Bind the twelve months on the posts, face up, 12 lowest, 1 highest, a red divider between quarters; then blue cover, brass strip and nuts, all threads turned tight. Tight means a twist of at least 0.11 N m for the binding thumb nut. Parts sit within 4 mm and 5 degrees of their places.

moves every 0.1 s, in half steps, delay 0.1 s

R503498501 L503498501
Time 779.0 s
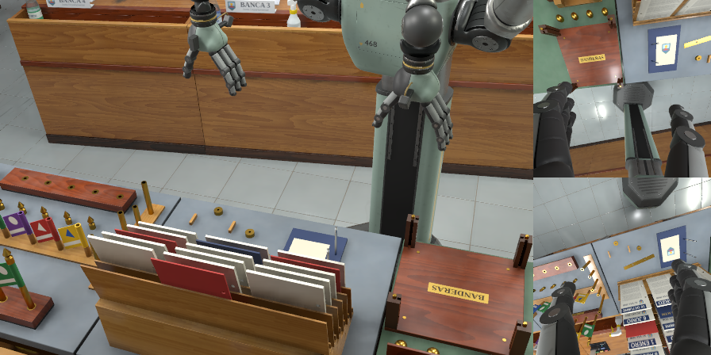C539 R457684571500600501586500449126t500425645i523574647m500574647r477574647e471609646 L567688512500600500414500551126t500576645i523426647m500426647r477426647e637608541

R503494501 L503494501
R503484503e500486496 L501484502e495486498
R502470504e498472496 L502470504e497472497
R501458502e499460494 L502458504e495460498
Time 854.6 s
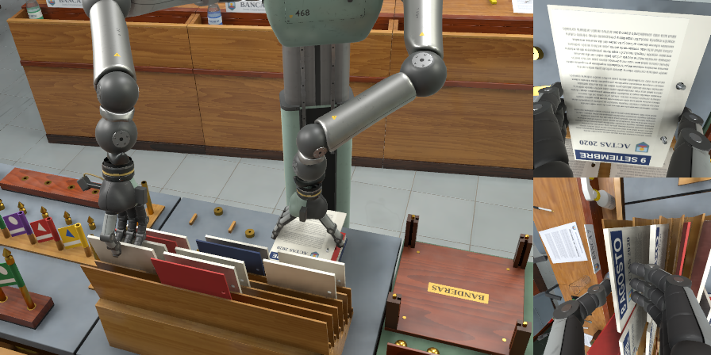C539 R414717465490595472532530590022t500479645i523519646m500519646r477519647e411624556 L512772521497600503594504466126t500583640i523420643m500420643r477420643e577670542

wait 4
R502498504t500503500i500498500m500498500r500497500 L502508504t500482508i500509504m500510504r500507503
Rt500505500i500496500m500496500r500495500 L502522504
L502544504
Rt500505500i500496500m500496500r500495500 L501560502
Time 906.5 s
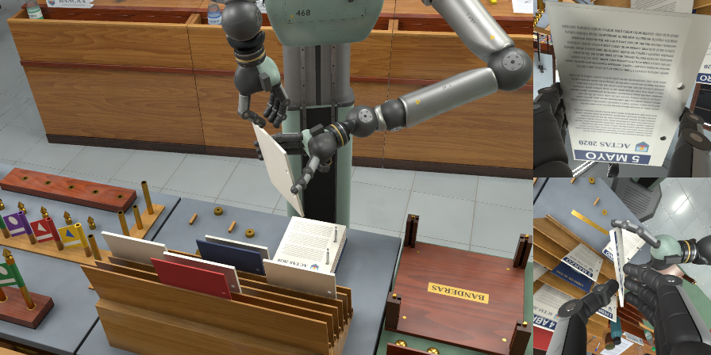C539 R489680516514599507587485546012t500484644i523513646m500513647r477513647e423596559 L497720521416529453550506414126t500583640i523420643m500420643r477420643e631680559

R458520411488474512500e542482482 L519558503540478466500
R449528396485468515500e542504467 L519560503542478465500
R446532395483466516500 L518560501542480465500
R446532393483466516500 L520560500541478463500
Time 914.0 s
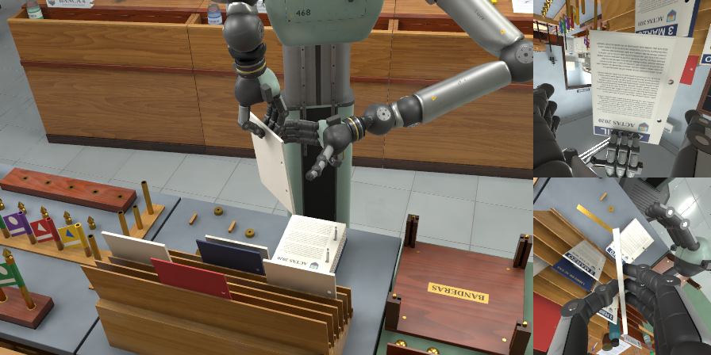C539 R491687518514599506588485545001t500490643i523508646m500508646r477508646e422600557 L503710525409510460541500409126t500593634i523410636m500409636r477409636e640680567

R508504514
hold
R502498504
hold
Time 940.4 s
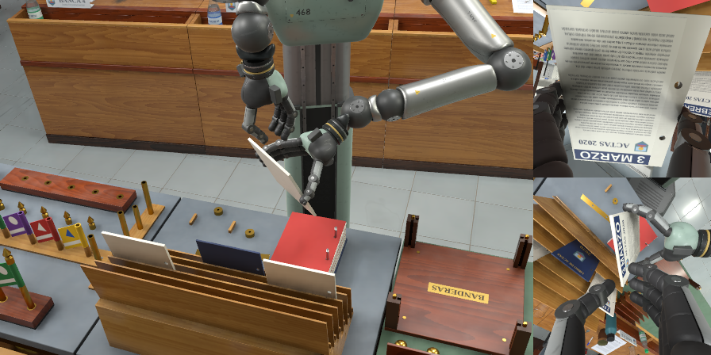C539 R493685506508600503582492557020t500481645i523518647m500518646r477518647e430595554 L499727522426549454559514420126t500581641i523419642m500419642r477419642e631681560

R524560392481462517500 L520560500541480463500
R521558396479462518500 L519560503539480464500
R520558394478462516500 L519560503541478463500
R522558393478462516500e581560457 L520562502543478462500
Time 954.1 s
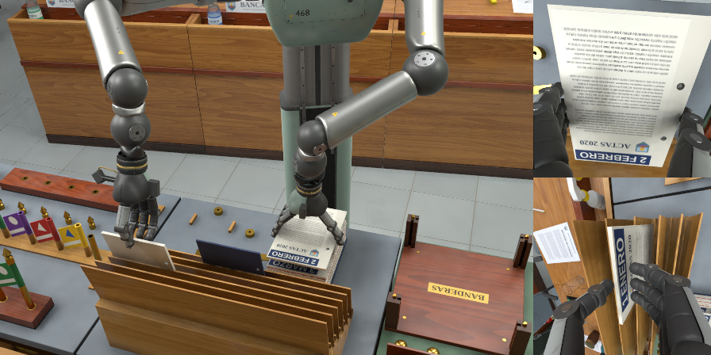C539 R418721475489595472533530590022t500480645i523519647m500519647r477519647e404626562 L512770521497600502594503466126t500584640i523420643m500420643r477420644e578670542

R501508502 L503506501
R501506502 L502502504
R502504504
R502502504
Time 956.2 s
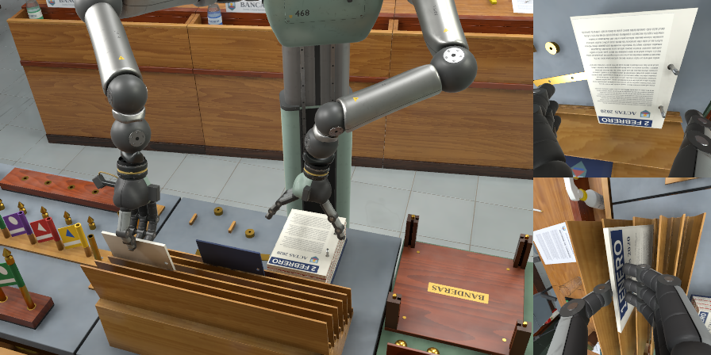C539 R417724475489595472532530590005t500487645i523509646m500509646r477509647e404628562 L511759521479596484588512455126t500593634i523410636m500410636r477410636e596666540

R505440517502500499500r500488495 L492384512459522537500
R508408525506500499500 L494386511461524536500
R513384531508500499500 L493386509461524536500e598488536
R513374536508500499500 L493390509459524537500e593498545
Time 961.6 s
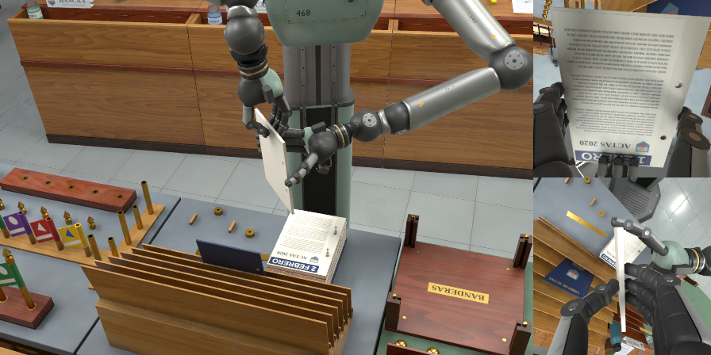C539 R492688520516598508589482543004t500488645i523510647m500509646r477508647e421599558 L494712521408512462538500408126t500583640i523420643m500420643r477420643e632680560

R496452500t500499500i500501500m500501500 L508518503512492488500
R490458491497494503500t500495500i500505500m500505500r500505500 L512532503522486480500
R481492476494486507500t500492500i500508500m500509500r500510500 L515546504531482471500e495476483
R472532455489476511500t500493500m500508500 L519556503538480466500e486468473
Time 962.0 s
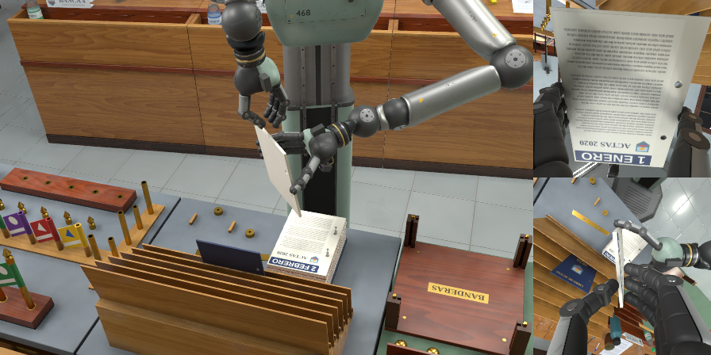C539 R490681518514599506587484546009t500485645i523513646m500512646r477511646e421596560 L496718521413526458545506411126t500583640i523420643m500420643r477420643e632680560

R461562434483466516500i500505500 L518562501539478464500
R453578425479460518500e531514470 L520562500538478462500
R452580423478456520500e528522469 L520560502538478462500
R452580423478456520500e515546463 L520558502539476464500
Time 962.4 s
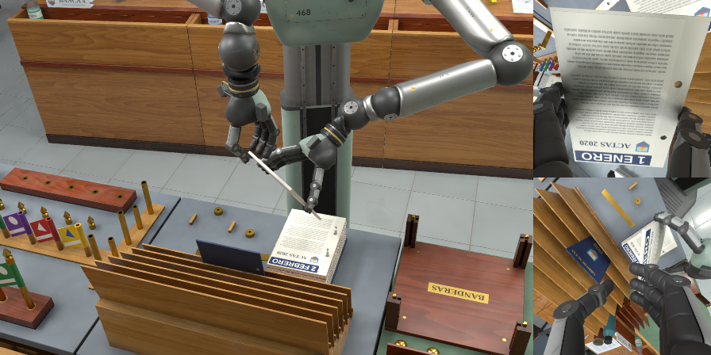C539 R480695503502600497573501568021t500480645i523519646m500518646r477518646e426597555 L501733521432560457562516423126t500583640i523420643m500420643r477421643e628674554

R452580423477456518500e502562464 L519560503541476463500
R452580423477456518500e496568469 L518562501541476463500
R454576428477460518500e489578474 L519562498541478463500
R465570443482468514500e485580480 L520562500540478461500
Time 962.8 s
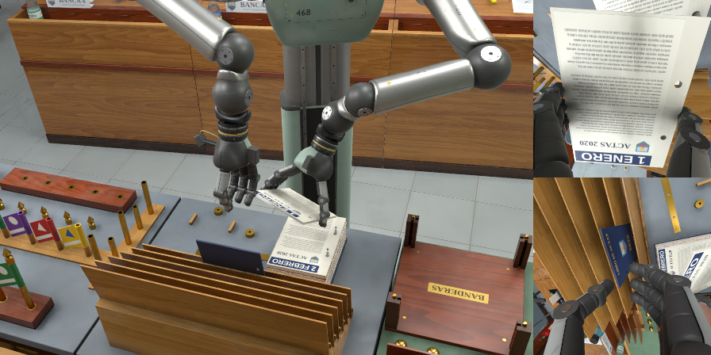C539 R469713486492598481546521586021t500480645i523519646m500518646r477518646e428608548 L505747521458585469579517441126t500583640i523420643m500420643r477421643e612670545

R480562467487480510500e490562487 L520562500540476461500
R493554490491490504500e498542490 L519560503539478464500
R502550506e502534490 L519556505538480466500
R505542511498498501500e505526491 L517544504530484474500e410494499
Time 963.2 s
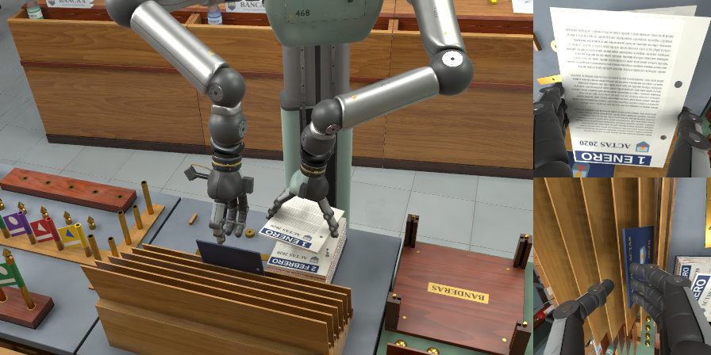C539 R464727479489595472533530589021t500479645i523519646m500518646r477518646e426621545 L510760521486599491591509459126t500583640i523420643m500420643r477421643e592670541

R504526509 L510528502517488484500e438488498
R503510503 L506510499508494492500e464488498
L503502503503498497500
L503498503
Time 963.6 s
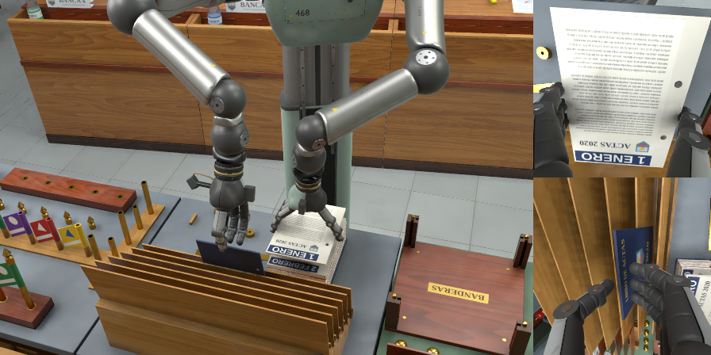C539 R465732480489595471532531590021t500479645i523519646m500518646r477518646e426625544 L512766521497600503594503466126t500583640i523420643m500420643r477421643e578668541

hold
hold
R502498504
hold
L503496501i500510504m500512505r500509504
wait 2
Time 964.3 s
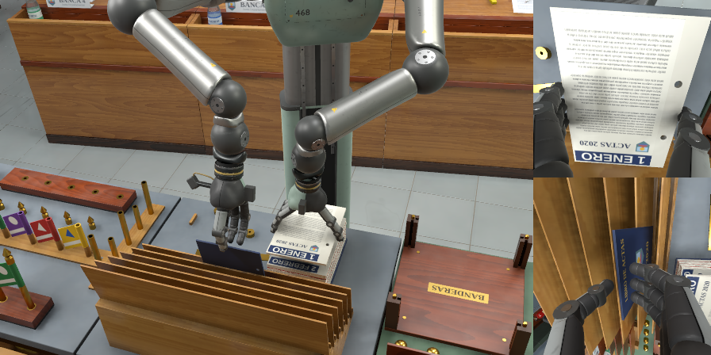C539 R465732480489595471532531590021t500479645i523519646m500518646r477518646e426625544 L512766521498600503594503466126t500583640i523420643m500420643r477421643e578668541

hold
L503500501
R503502501 L503502501502502499500
R503506501e497518499 L502504504
R503508501e498528496 L502506504502500499500
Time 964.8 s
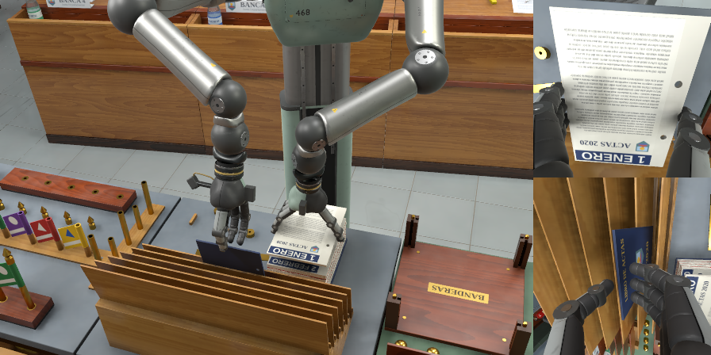C539 R465732480489595471532531590021t500479645i523519646m500518646r477518646e426625544 L512766521498600503594503466126t500583640i523420643m500420643r477421643e578668541

R501508502 L502508504
R503508501 L501508502
R503508501 L503510501
R503510503 L503510501
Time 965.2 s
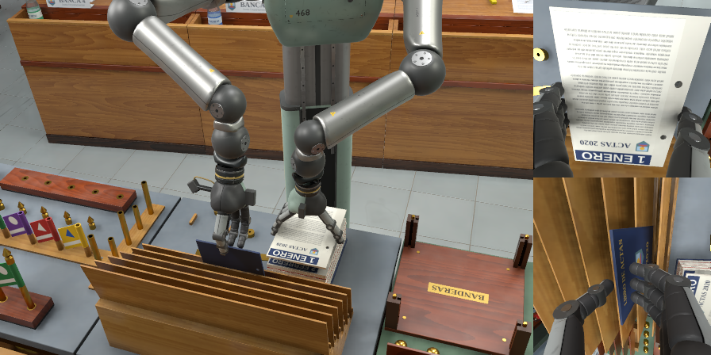C539 R465734480489595471532531590021t500479645i523519646m500518646r477518646e425629544 L512769521498600504594503466126t500583640i523420643m500420643r477421643e576669542

R503510503 L503508503
R503508501 L503504503
R503504501 L503502501
hold
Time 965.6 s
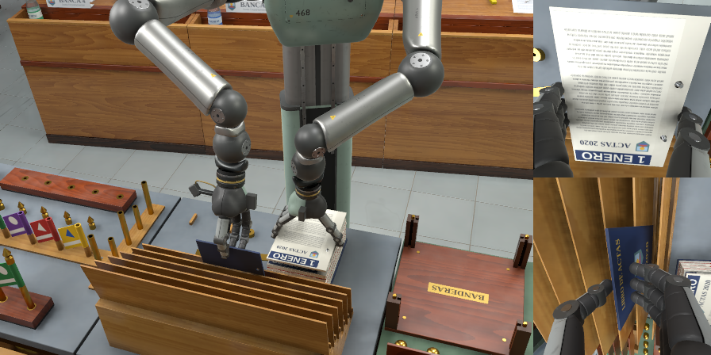C539 R465737480489595472532531590021t500479645i523519646m500518646r477518646e426630543 L512771521498600504594503466126t500583640i523420643m500420643r477421643e576670542

hold
hold
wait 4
Rt500502500i500498500m500498500r500498500 L502506504t500489505i500506502m500508503r500505502
Rt500505500i500496500m500496500r500496500 L502514504t500498501i500501501m500501501r500501501
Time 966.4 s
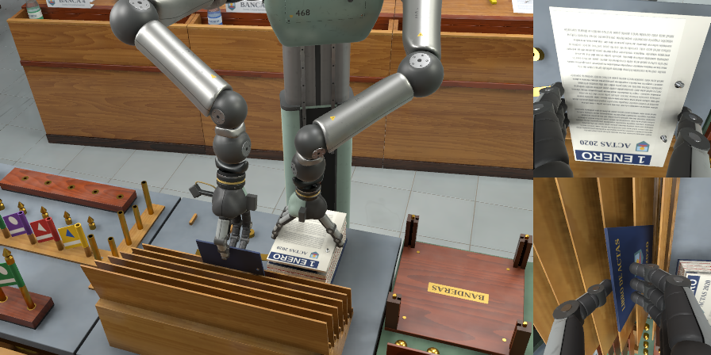C539 R465737480489595471532531590021t500480645i523519646m500518646r477518646e426630543 L512771521498600504594503466126t500583640i523420643m500420643r477421643e576671543

L502510504t500501500i500499500m500499500r500499500
Rt500505500i500496500m500496500r500496500 Lt500501500i500499500m500499500r500499500
Rt500505500i500496500m500496500r500496500 L502496504498502501500t500501499i500500499m500500499r500499499
Rt500505500i500496500m500496500r500496500 L502492504497502503500i500499499m500499499
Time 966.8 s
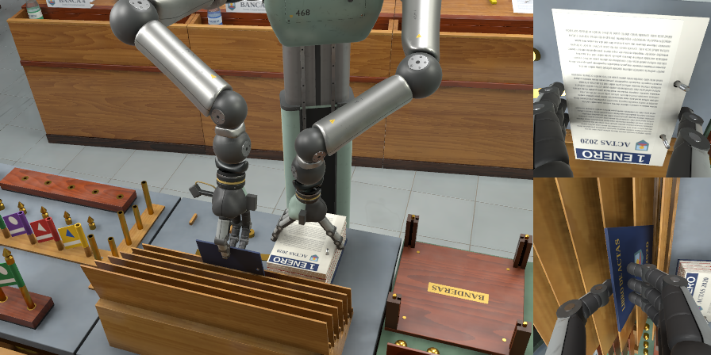C539 R465737480489595471532531590014t500484645i523515646m500515646r477515646e426630543 L512773521498600504594503466126t500585640i523418643m500419643r477419643e575672543

Rt500505500i500496500m500496500r500496500 L502472504491504508500t500504497i500496497m500496497r500496497
Rt500505500i500496500m500496500r500496500 L500448504483510516500t500507495i500491494m500491494r500492494
Rt500499500i500496500m500496500r500496500 L499420507473516524500t500507495i500491494m500491494r500491494
R503496503t500501500i500499500m500501500r500501500 L498398510466518532500i500494495m500494495r500494496
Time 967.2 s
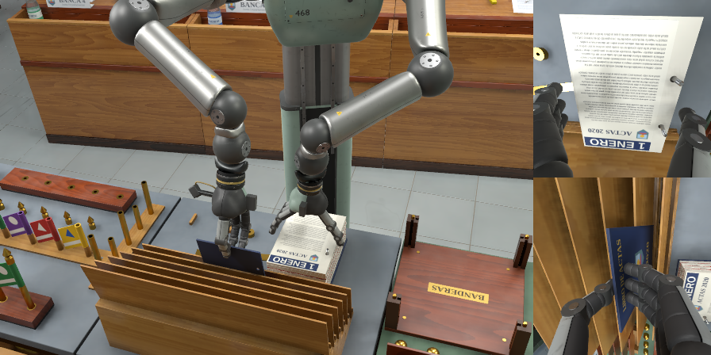C539 R465737480489595471532531590006t500488645i523511647m500511646r477511646e426630543 L511768521492600497592506461126t500588638i523415640m500415640r477416640e583670541

Rt500508497i500497499m500498499r500498499 L496384510461520536500
Rt500516493i500495498m500495498r500495498 L494384511461522536500e603466508
Rt500519490i500492496m500491496r500491496 L494384511461524536500r500499499e603470517
R501496502t500516491i500491496 L493386509461524536500e603482528
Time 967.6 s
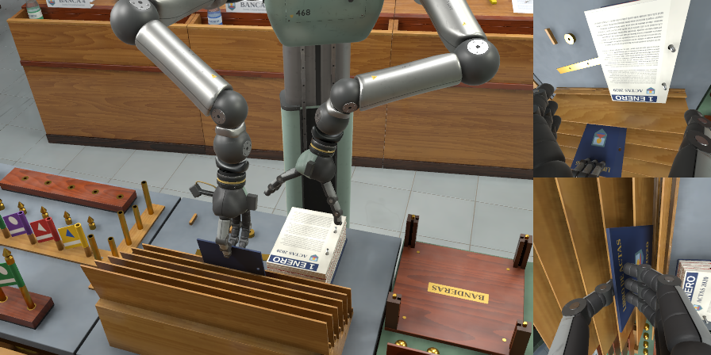C539 R465737480489595472532531590004t500489645i523510647m500511646r477511646e426630543 L510744522466590474582515446126t500592634i523409636m500410636r477410636e606663541

R502486506500500500500t500516492i500490496m500490496r500490496 L492388508462522538500e599492538
R504468509502500499500 L491390508460522539500
R508434518504500498500 L491410510460524539500
R510402528506500498500 L492432508460524539500
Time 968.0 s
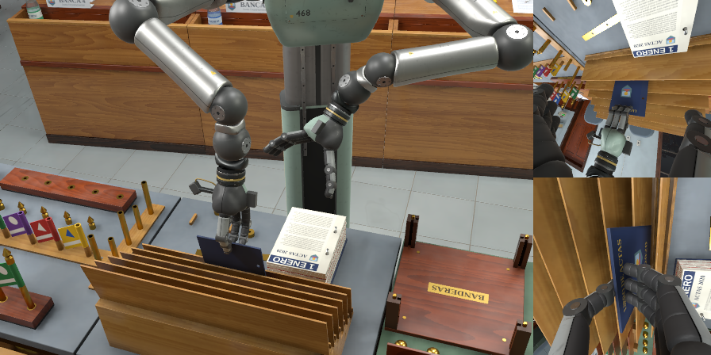C539 R465734481489596473533529590002t500491644i523510646m500510646r477510646e425629544 L507720523439568459567517428126t500592634i523409635m500409636r477409635e627660548

R510382533507500497500 L492462506458522540500
R510378535510500498500e496430521 L491488504457522538500
R511376537510500498500e511414521 L494502501461520536500
R512376538510502498500e517402530 L496506500464518533500
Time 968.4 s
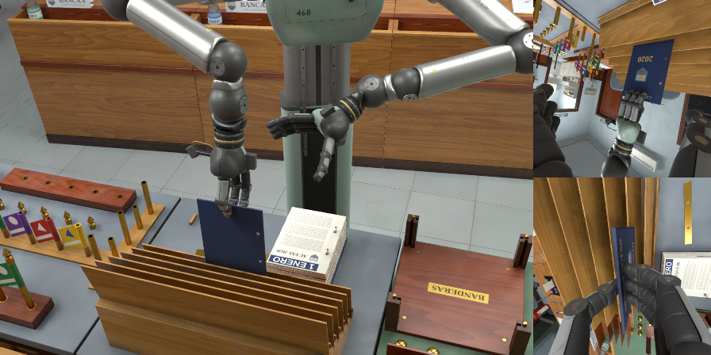C539 R468708488492597478533523592000t500492643i523510646m500510646r477509646e422612550 L504710525416532457548508413126t500592634i523409635m500409635r477409635e641675565

R520394546513512495500e523410529 L497504503473512524500
R530414555516524491500t500512494i500490495m500490496r500490496e523432523 L498502505485506515500
R539448560519538488500e521454513
R546480563520548485500e515476504
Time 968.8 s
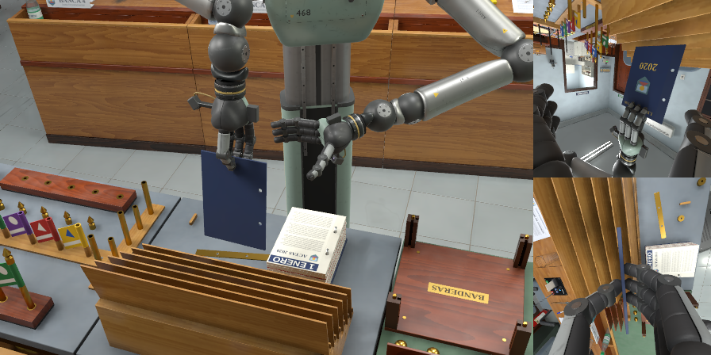C539 R473689496495599486542514590000t500493643i523510646m500510646r477510646e425598555 L504710525409513460541501409126t500592634i523409635m500409635r477409635e641680568

R548498562519550483500e502498499
R548502562517552484500e490514498
R546502563517552484500e484522498
R543502560517548484500e480524500
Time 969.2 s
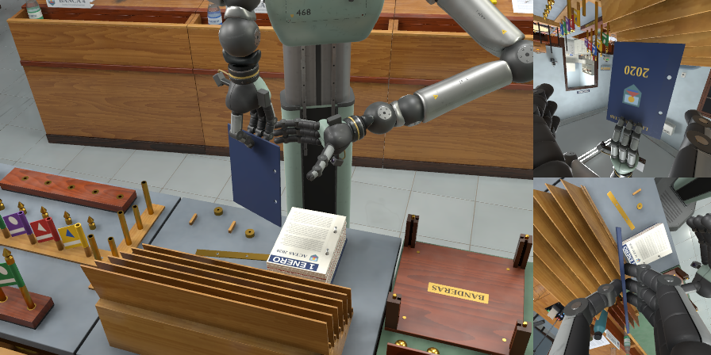C539 R485687510506600501576495565000t500493643i523509646m500510646r477510646e424598556 L504710525409512460540501409126t500592634i523409635m500409635r477409635e641681568

R534502549513538486500e483520501
R525500533509526490500
R512500519505514496500
Rt500511495r500489495
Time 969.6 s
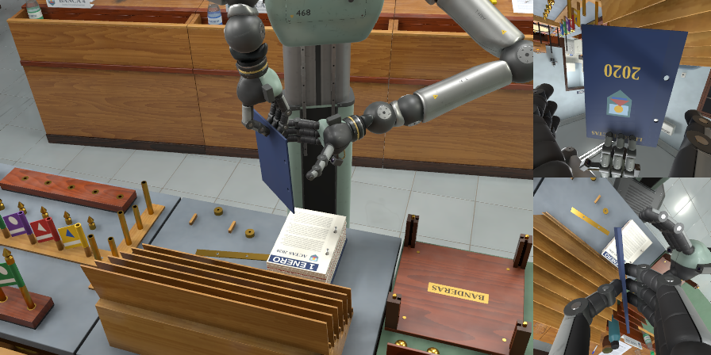C539 R491687519515599507588483545000t500493643i523509646m500509646r477510646e421601557 L503710525409512460540501409126t500592634i523409635m500409635r477409635e641681568

hold
R501498502
hold
hold
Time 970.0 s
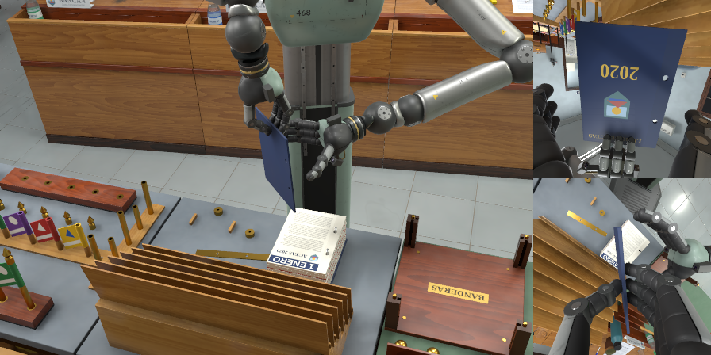C539 R492687519516598507589483543000t500493643i523509646m500509646r477509646e421601557 L503710525409512460540501409126t500592634i523409635m500409635r477409635e641681568

hold
hold
L499500503
hold
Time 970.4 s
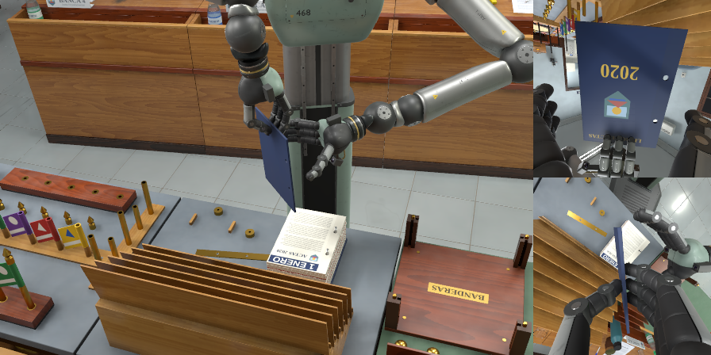C539 R492687519516598507589483543000t500493643i523509646m500509646r477509646e421601557 L503710525409512460540501409126t500592634i523409635m500409635r477409635e640681568

hold
hold
Rt500510496i500489495m500489495 L492500497498500501500
L482500493
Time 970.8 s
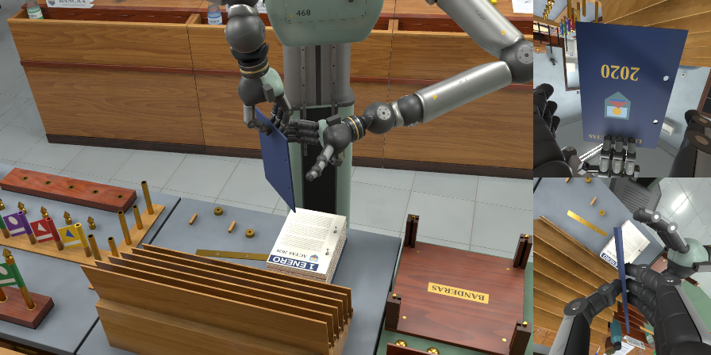C539 R492687519516598507589483543000t500493643i523509646m500509646r477509646e421601557 L503710525409512460540501409126t500592634i523409635m500409635r477409635e640681568

R499500503 L469502487497498503500e468512481
L461502486498496505500t500497502i500501501m500501501r500501501
L464502487498496505500t500494505i500505504m500504504r500504504
L476500491497498503500t500490507i500508506m500508506r500508506
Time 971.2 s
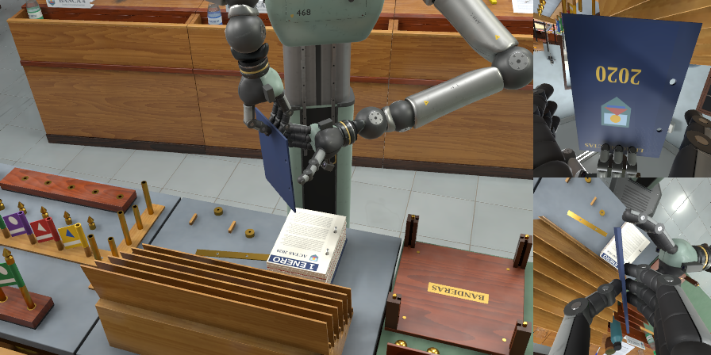C539 R492687519515599507589483543000t500493643i523509646m500509646r477509646e421601557 L497711522409509459542500409126t500592634i523409636m500409636r477409635e634684565

L490500498t500493505i500511507m500511507r500511507
Lt500493504i500505503m500507504r500507504
Lt500498501i500505503m500505503r500506503
L501498502t500495502i500501500m500501500r500501500
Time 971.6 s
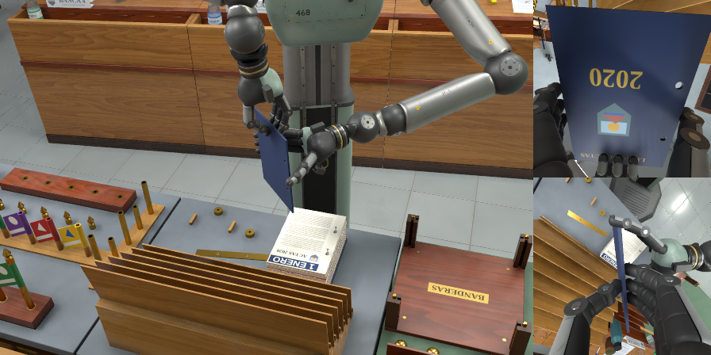C539 R491687520516598507589483543000t500493643i523509646m500509646r477509646e421601557 L494711520410507458542500409126t500585640i523418642m500418642r477418642e631686564

Lt500488505i500505502m500504502r500504502
Lt500481508i500508503m500508503r500507503
Lt500479508i500510504m500510504r500510504
Lt500481508i500511505m500511505
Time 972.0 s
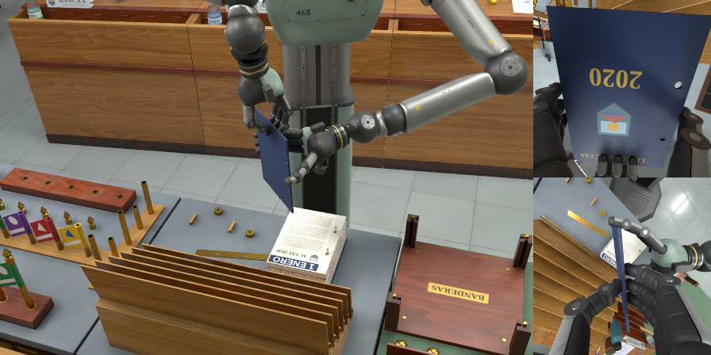C539 R491687520515599508589483543000t500493643i523509646m500509646r477509646e421601557 L494711520410507458542500409126t500581641i523419642m500419642r477419642e631686564

Rt500507497i500492496m500492496r500492496 Lr500510504
R502500504t500503499i500497499m500497499r500497499 L502502504
R502502504t500499500i500501500m500501500r500501500 L502504504i500510504m500510504
R501496502 L501504502
R501486502t500499500i500501500m500501500r500501500 L501502502502498499500
